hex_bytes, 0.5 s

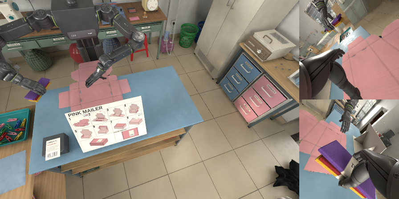R -657 766 531, 0 100 0, 99 0 -10, 51, tips 13 5 105, 18 68 106, 3 69 105, -11 68 102, -23 73 92. L -345 834 667, -3 100 -3, 86 4 51, 81, tips 13 31 89, 18 -110 89, 3 -111 91, -11 -111 88, -26 -105 70. Base. Camera 1777, 5 84 54, 100 -6 0

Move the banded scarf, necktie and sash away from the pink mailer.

8008008008008008008D48008008008008008008008008008008008008008008008856C9C8E7C08459F9000800800800800800800800800800800800800800800800800800800
